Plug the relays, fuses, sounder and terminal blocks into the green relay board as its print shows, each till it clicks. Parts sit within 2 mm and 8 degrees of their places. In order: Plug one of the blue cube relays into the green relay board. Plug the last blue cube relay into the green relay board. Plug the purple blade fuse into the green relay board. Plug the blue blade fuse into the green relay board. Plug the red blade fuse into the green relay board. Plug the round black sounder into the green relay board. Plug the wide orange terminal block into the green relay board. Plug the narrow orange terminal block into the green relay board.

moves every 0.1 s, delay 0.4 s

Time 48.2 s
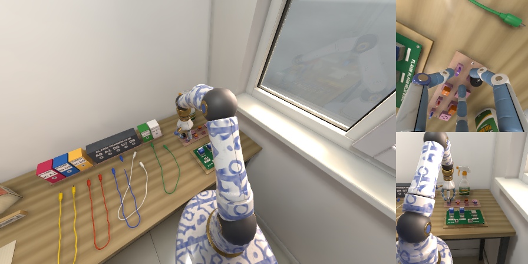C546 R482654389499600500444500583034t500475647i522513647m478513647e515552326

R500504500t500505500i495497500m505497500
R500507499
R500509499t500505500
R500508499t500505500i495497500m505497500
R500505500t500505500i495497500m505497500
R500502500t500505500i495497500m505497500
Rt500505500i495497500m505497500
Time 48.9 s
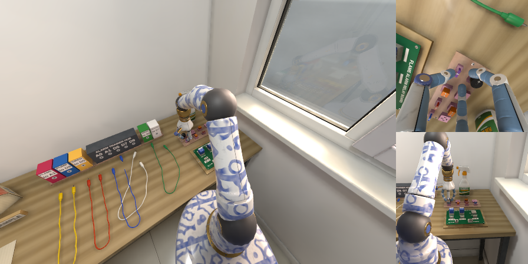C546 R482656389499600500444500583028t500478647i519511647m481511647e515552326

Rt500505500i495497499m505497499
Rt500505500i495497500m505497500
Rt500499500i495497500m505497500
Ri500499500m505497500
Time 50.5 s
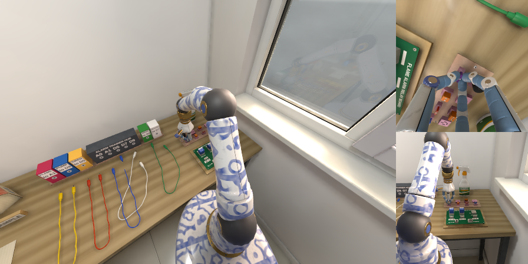C546 R482658388499600500444500583002t500487647i506504646m494504646e515553327

R542484489
R549488487
R552491486
R554492486
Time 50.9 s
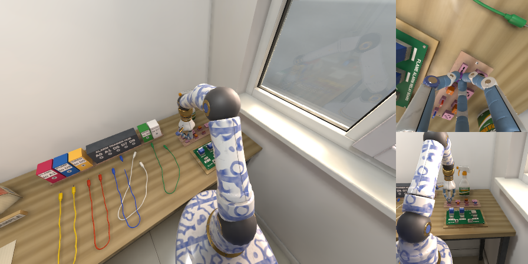C546 R485652387499600500444499583002t500488647i506504646m494504646e517550323

R553491486
R553491486
R552493486
R548500488
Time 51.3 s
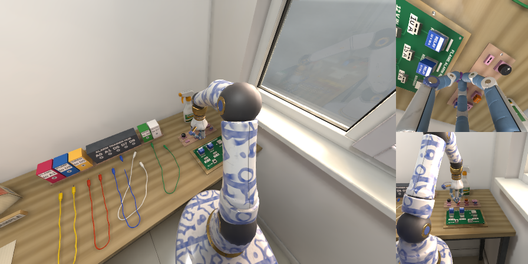C546 R502647383499600500444499583002t500488647i506504646m494504646e526543315

R541508490
R528516493
R516519495
R507516498
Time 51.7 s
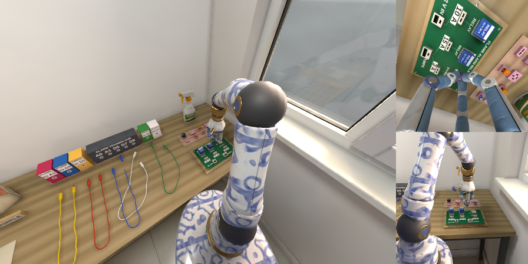C546 R527644377499600500444499583002t500488647i506504646m494504646e533539307

R503511499
R500506500
hold
hold
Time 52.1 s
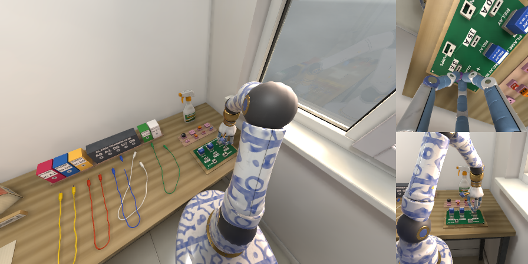C546 R539649374499600500444499583002t500488647i506504646m494504646e537539307

R500500500
hold
hold
hold
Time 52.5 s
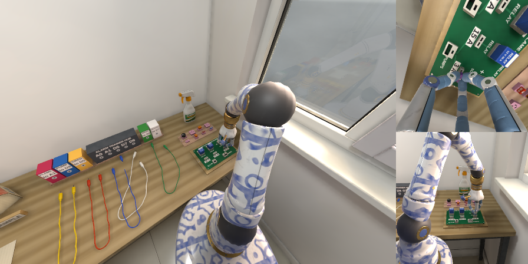C546 R540652374499600500444500583002t500488647i506504646m494504646e537540309

R500501500501500501500
R500502500
R501503500
R501503501
R501504500
R500504500
R500503500
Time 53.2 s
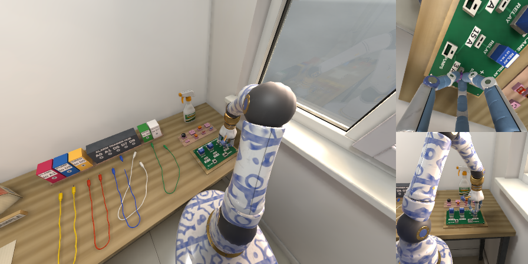C546 R540653374498600501444498583002t500488647i506504646m494504646e537540309

hold
R500502500
hold
hold
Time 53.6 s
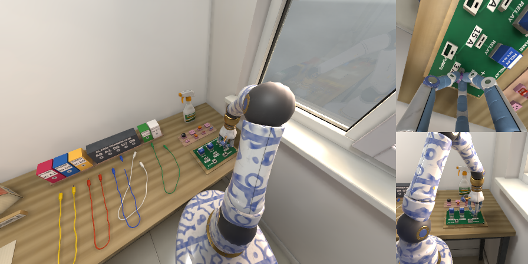C546 R540654374498600501444498583002t500488647i506504646m495504646e538540310

Rt500512494i487492492m512492492
R499503500t500519489i479487484m521487484
R499505500t500525484i472483476m527483476
R500506500
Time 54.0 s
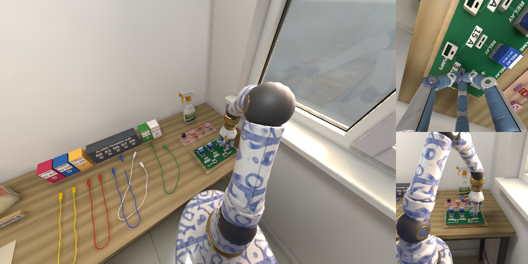C546 R540654374498600501444498583001t500488647i506504646m495504646e538540310

R500508501
R500509501
R500510501
R500511501
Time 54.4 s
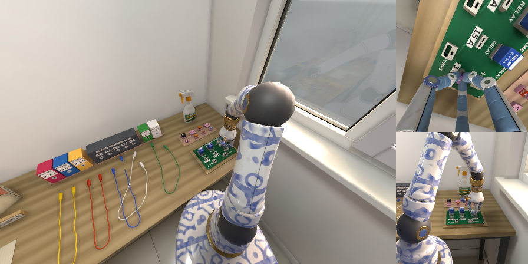C546 R540655374498600501444498583000t500489646i505504645m495504645e537540310

R500512501
hold
hold
R501509500t500513493i485491490m515491490
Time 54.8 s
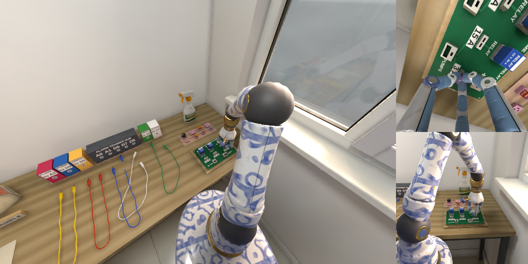C546 R540656374498600501444498583000t500489646i505504645m495504645e538541311

R501506500t500501500i499500500m501500500
R500504501t500499500i501500500m499500500
R500503501t500499500i501501500m499501500
R500502500t500499499i501501500m498501500
R500500500t500498499i502502500m497502500
R501495500t500495499i507504501m493504501
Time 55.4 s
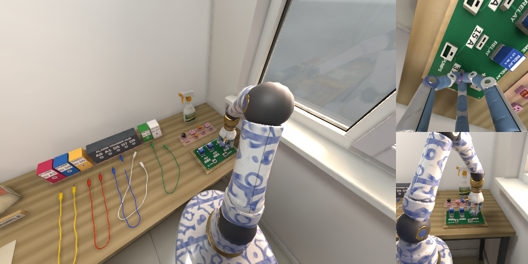C546 R540656374498600501444498583000t500488646i506504645m495504645e538541311

R501489499t500494500m493504502
R501486499t500497501i507503502m494503502
R501488499t500500501m496502501
R501493500
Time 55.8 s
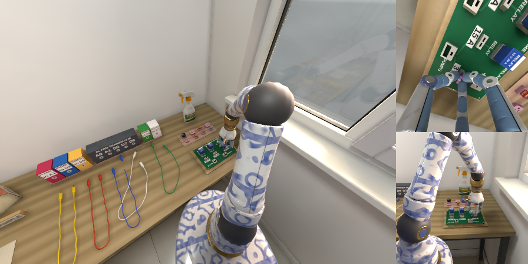C546 R540656374498600501444498583005t500485646i507505645m493505645e538541311

R500497500
hold
hold
Rt500503500i497499500m502499500
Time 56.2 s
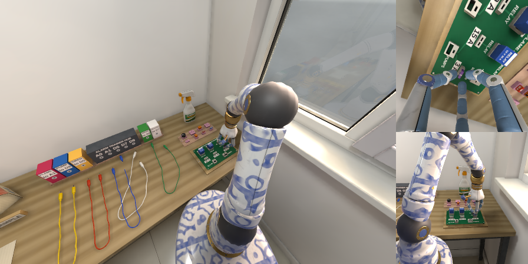C546 R541651373498600501444498583019t500481647i515508646m486509646e537539308

R500501499t500505500i495498500m504497500
Rt500505500i495497500
R501501500t500505500i495497500m504497500
R501501500t500505500i495497500m504498500
R501501500499500499500t500505500i495497500m504498500
R500501500t500505500i495497500m504498500
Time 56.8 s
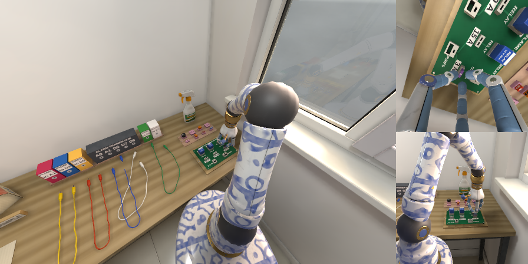C546 R541650373498600501444498583017t500483647i514508647m486509646e537539307

Rt500505500i496497500m504497500
Rt500505500m504497500
Rt500504498i495497497m503498498
R500501500t500506497i492495496m506496497
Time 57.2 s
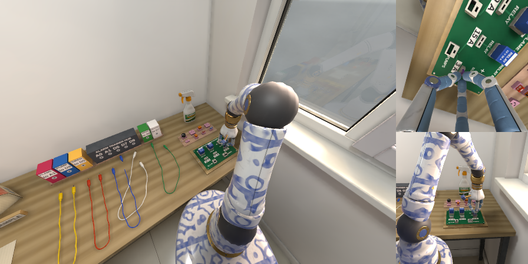C546 R541651373499600500444499583004t500490647i508505647m491505647e537539308

R500502500i493496496m506497497
R500504500t500506497m506496497
R500505500i493496496
R500507500
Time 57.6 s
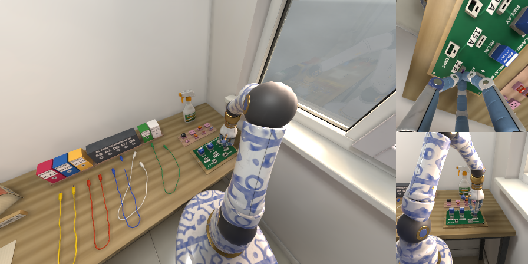C546 R541651373499600500444500583000t500493648i507504648m493504648e537539308

R500509500m506497497
R500510499m506497497
R500512499t500505497i494497497
hold
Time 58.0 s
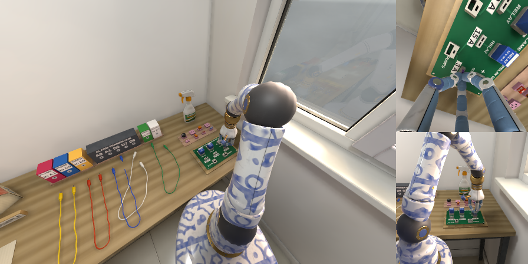C546 R541652374499600500444499583000t500493647i506504648m493504647e537540309

Ri495498498m505498498
R501511499
hold
Rm504498498
Rt500505497i495499498
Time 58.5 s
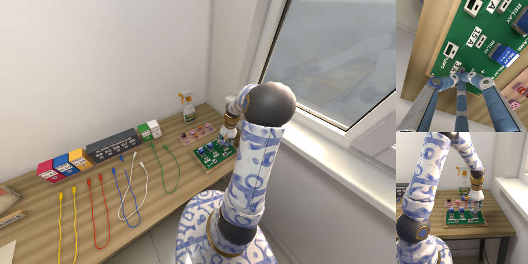C546 R541652374499600501444499583000t500492647i505503646m493503646e537540310

hold
R501510499
R501506499t500499499i500501500m500501500
R501502499t500489500i510507501m491506501
R500498501t500485500i516510501m485509501
R498493505t500484500i518510501m485509501
R494491515m489507501
R489492526t500496500i505502500m496503500
R484496538
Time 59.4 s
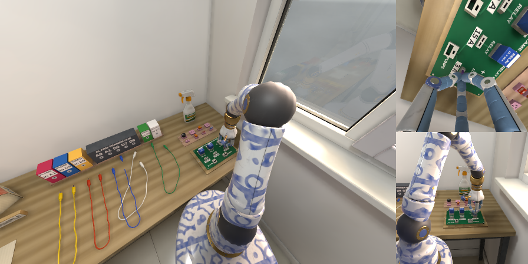C546 R541652373499600500444499583001t500490646i506504645m492504645e537540309

R480500545
R478502549
R478503550e496526536
R479504548e495529535
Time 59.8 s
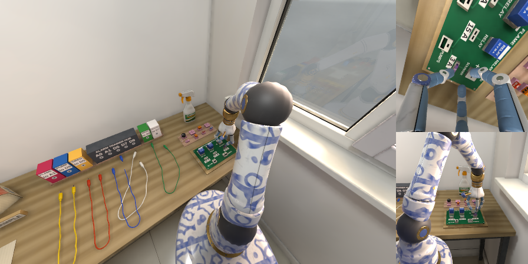C546 R538649379499600500444500583036t500474646i523513646m478512647e536541312

R481506545e493530532
R484507536e492527526
R488508527e494522519
R493508516
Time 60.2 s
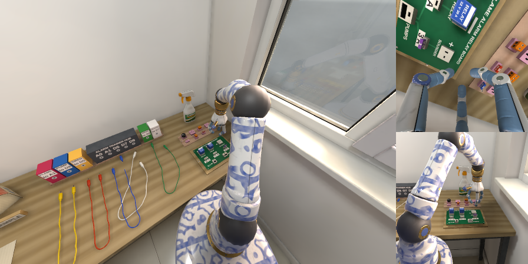C546 R529650398499600499444500583035t500474647i523513646m478512646e534551326

R497507507
R500504502
R500501501501500500500
hold
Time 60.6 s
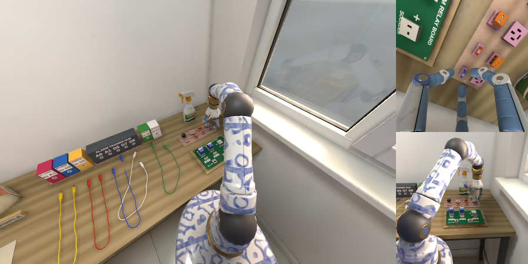C546 R522653414499600499444500583035t500474647i523513646m478513646e531562338

hold
hold
hold
hold
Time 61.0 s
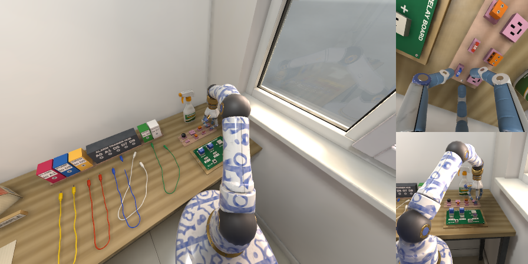C546 R522655416499600500444500583035t500474647i523513646m478513646e531565339

R500504500t500505500i496498500m504498500
R500507500500499500500
R500509500t500505500i496498500
R501508500t500505500i496498500m504498500
R501505500t500505500i496498500m504498500
R500502500t500505500i496498500m504498500
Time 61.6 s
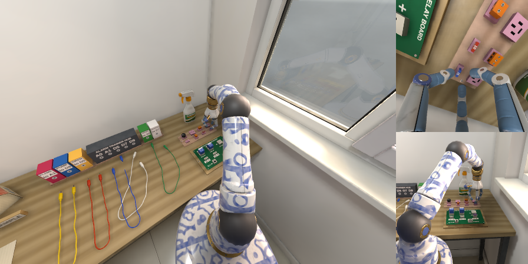C546 R522656416499600500444499583032t500477647i521512646m479512646e531565339

Rt500505500i496497500m504498500
Rt500505500i496497500m504498500
Rt500505500i496497500m504498500
Rt500500499i496498500m504497500
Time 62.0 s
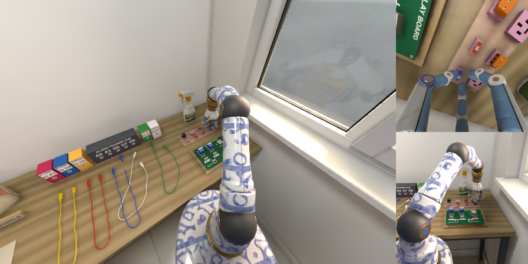C546 R522658416499600500444499583022t500482647i517510646m483510646e531566340

Rt500499499i496498500m504497500
Ri496498500m504497500
Ri495497500m505497500
Ri495497500m500500499
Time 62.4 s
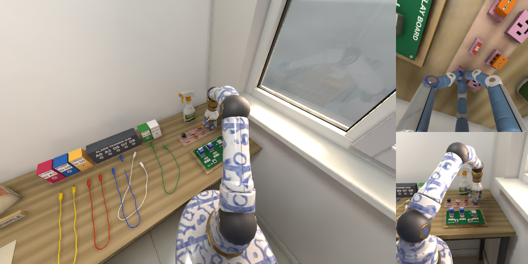C546 R522658416499600500444499583011t500487647i512507647m488507647e531566340

R501500499i495497500
R501500498t500502499i497498498m503498498
R501500498t500506498i495496496m509495497
R501500499t500509496i491494493m512493494
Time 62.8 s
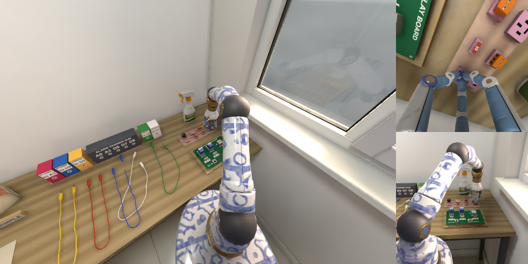C546 R522658416499600500444499583008t500485647i509505647m491505647e531566340

Rt500510495m512493493
Rt500509496i489494493
hold
hold
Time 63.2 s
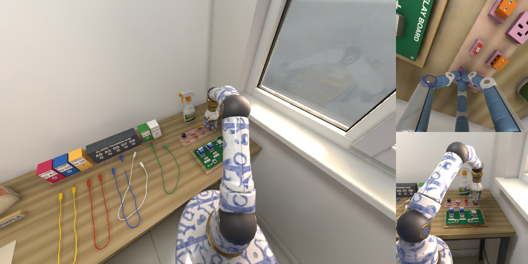C546 R522658415499600500444499583004t500486646i506504647m493504646e531565340

R500495500
R500489498
R501483492
R501480482
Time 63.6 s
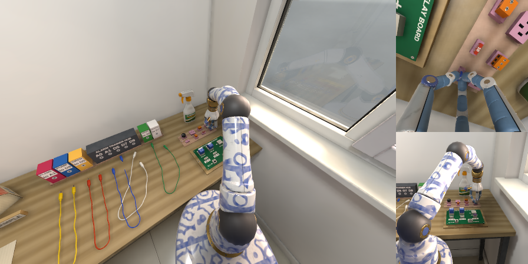C546 R522658415499600500444499583002t500486646i506503646m494504646e531565340

R501482468
R502485455
R502488447
R502490444
